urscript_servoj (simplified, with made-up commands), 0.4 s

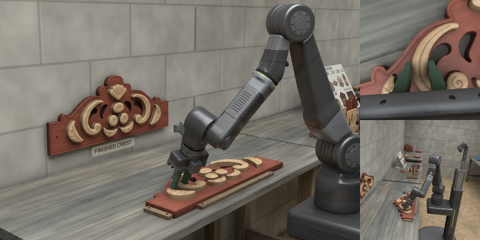R joints -61 36 102 -38 42 103, 415 344 38, 42 -10 -90, -23 -97 0, 27. Torso joints 373. Base. Camera -462 1423 533, 62 -76 -21, -78 -63 1
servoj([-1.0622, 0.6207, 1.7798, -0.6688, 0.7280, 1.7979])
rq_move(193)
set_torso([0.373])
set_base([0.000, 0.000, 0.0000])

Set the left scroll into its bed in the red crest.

servoj([-1.0675, 0.6134, 1.7758, -0.6597, 0.7408, 1.7908])
rq_move(165)
